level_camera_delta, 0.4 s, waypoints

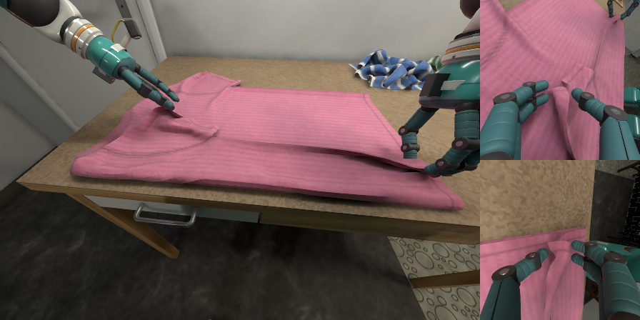R 320 208 181, -4 88 -48, -8 -48 -87, 35, tips 0 -27 145, 12 25 146, -12 25 147. L -165 189 344, 71 70 -6, 26 -34 -91, 35, tips 0 27 146, 12 -25 147, -12 -25 147. Base. Head 6 49. Camera 1041, 0 75 66, 100 0 0

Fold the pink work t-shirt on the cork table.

R508496577549500496501t500499500i500501501m500501500 L499484547518521512499t500500500i500499500m500500500 B500500500 E500500
